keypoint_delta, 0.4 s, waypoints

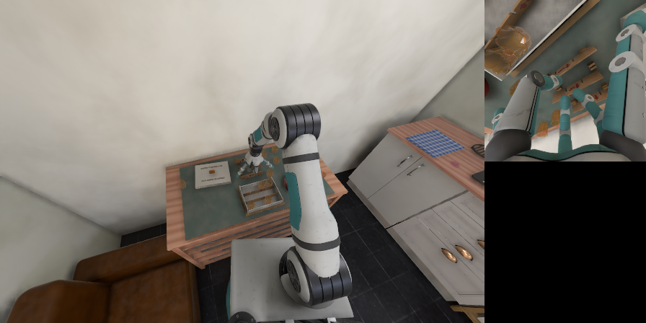R 67 798 610, -2 100 8, -28 -9 96, 28, tips 0 -21 146, 109 -36 133, 13 18 146, -13 18 147, -112 -37 129. Base. Camera 899, 0 77 64, 100 0 0

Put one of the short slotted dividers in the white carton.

R493527559496500500501502492t500500500i504499496m501500500r500500500l500500500 B500500500
